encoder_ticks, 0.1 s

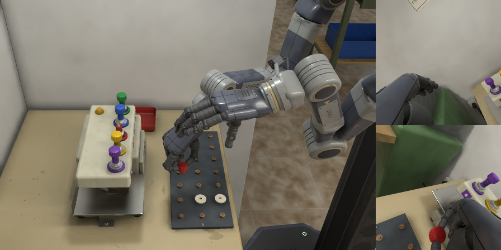R joints -15 21 -20 88 2 -70 9, 489 39 898, 0 0 -100, 89 46 0, 12, tips 17 28 107, 18 65 107, 7 45 63, -10 43 57, -22 41 52. L joints -55 29 60 136 -9 -85 -22, 467 192 1138, 47 0 -88, -88 -1 -47, 96, tips 15 12 123, 21 -106 124, 4 -106 125, -13 -107 122, -28 -104 102. Torso joints 667. Base. Camera 610 819 1661, -13 -78 -62, -99 14 4
1875,2282,1823,3044,2065,1249,2147,12,17,28,107,18,65,107,7,45,63,-10,43,57,-22,41,52,1420,2375,2728,3595,1941,1086,1798,96,15,12,123,21,-106,124,4,-106,125,-13,-107,122,-28,-104,102,667,0,0,2048

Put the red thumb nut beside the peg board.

1863,2250,1822,2977,2020,1341,2203,0,17,31,106,19,61,106,7,44,66,-10,42,58,-21,41,53,1420,2375,2729,3595,1942,1086,1798,96,15,12,123,21,-106,124,4,-106,125,-13,-107,122,-28,-104,102,667,0,0,2048
